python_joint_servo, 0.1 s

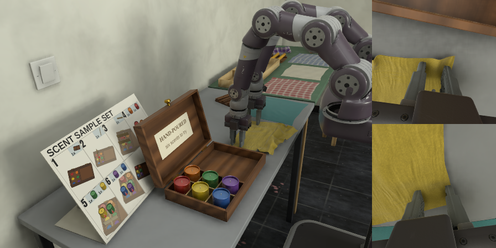R joints -17 48 19 95 1 19 -77, 442 -72 13, 0 1 -100, 100 5 0, 36. L joints -8 41 28 96 0 15 99, 431 136 13, 1 0 -100, 100 1 1, 26. Torso joints 718. Base. Camera 10 1146 650, 49 -75 -45, -85 -52 -6
right.servo_j([-0.292, 0.832, 0.323, 1.650, 0.025, 0.334, -1.348])
right.gripper.move(0.036)
left.servo_j([-0.141, 0.711, 0.483, 1.671, -0.004, 0.264, 1.725])
left.gripper.move(0.026)
torso.move(0.718)
base.move(0.000, 0.000, 0.000)

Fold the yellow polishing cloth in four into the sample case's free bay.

right.servo_j([-0.291, 0.840, 0.324, 1.643, 0.033, 0.335, -1.357])
right.gripper.move(0.037)
left.servo_j([-0.141, 0.722, 0.482, 1.663, -0.003, 0.264, 1.724])
left.gripper.move(0.035)
torso.move(0.717)
